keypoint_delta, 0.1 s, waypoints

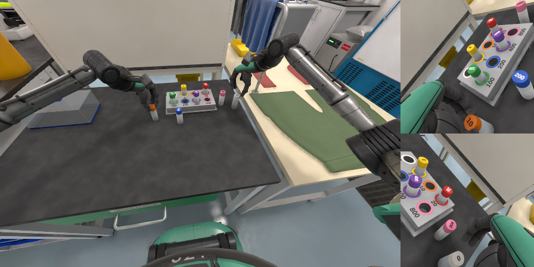R 171 328 502, 0 100 -1, -46 1 89, 44, tips 15 18 124, 24 76 125, 7 76 125, -10 40 66, -21 39 59. L -187 354 421, 0 100 0, -30 0 -95, 17, tips 14 -29 125, 25 -60 126, 6 -61 125, -10 -42 56, -22 -42 51. Base. Head -8 42. Camera 1250, 2 78 62, 100 -2 0

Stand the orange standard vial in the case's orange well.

R500499501501500495497500503t500500500i500500500m500500500r500500499l500500500 L500490499504500516496499487t502483495i498509497m500507497r500500499l501501501 B500500500 E500501
